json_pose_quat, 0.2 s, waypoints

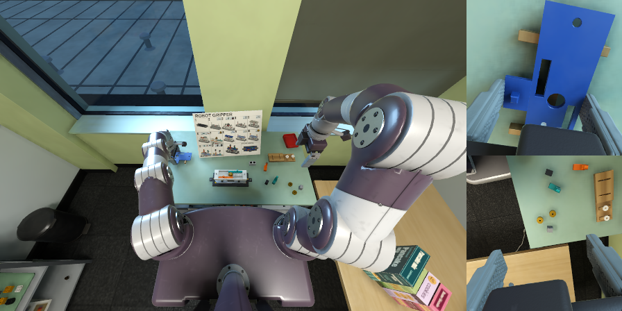R 351 -277 394, 0 0 -100, 100 -1 0, 94. L 560 383 24, 0 0 -100, 100 -4 0, 88. Base. Head 0 58. Camera 12 1 915, 53 0 -85, 0 -100 0
{"right": {"position": [0.351, -0.277, 0.394], "rotation": [0.001, 0.709, 0.705, 0.001], "gripper": 0.094}, "left": {"position": [0.560, 0.383, 0.024], "rotation": [0.000, -0.722, -0.691, -0.001], "gripper": 0.088}, "base": [0.000, 0.000, 0.000], "head": [0.001, 1.007]}

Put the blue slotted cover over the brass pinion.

{"right": {"rotation": [0.001, 0.706, 0.708, 0.001]}, "left": {"position": [0.559, 0.380, 0.051], "rotation": [0.001, -0.721, -0.692, 0.003], "gripper": 0.077}}
